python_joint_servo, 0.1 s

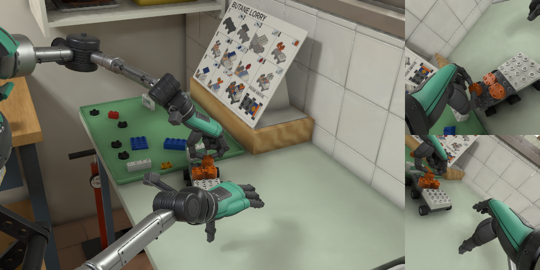R joints 65 55 -73 106 -127 28 -153, 567 -95 65, 26 29 -92, 77 52 38, 96, tips 15 -12 123, 21 106 124, 4 106 125, -13 107 122, -28 104 102. L joints 79 48 -81 104 46 -68 60, 562 146 57, 1 0 -100, -100 4 -1, 8, tips 18 -29 106, 18 -61 108, 6 -43 68, -10 -41 61, -21 -40 55. Torso joints 266. Base. Camera 391 -802 674, 14 86 -49, 99 -16 1
right.servo_j([1.137, 0.959, -1.278, 1.843, -2.221, 0.494, -2.670])
right.gripper.move(0.096)
right.move_thumb(0.015, -0.012, 0.123)
right.move_index(0.021, 0.106, 0.124)
right.move_middle(0.004, 0.106, 0.125)
right.move_ring(-0.013, 0.107, 0.122)
right.move_little(-0.028, 0.104, 0.102)
left.servo_j([1.372, 0.839, -1.420, 1.822, 0.802, -1.180, 1.044])
left.gripper.move(0.008)
left.move_thumb(0.018, -0.029, 0.106)
left.move_index(0.018, -0.061, 0.108)
left.move_middle(0.006, -0.043, 0.068)
left.move_ring(-0.010, -0.041, 0.061)
left.move_little(-0.021, -0.040, 0.055)
torso.move(0.266)
base.move(0.000, 0.000, 0.000)

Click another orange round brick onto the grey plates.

right.servo_j([1.138, 0.958, -1.278, 1.842, -2.220, 0.494, -2.671])
left.servo_j([1.370, 0.839, -1.422, 1.820, 0.801, -1.178, 1.044])
left.gripper.move(0.006)
left.move_thumb(0.017, -0.030, 0.105)
left.move_index(0.018, -0.059, 0.107)
left.move_ring(-0.011, -0.042, 0.061)
left.move_little(-0.020, -0.039, 0.055)
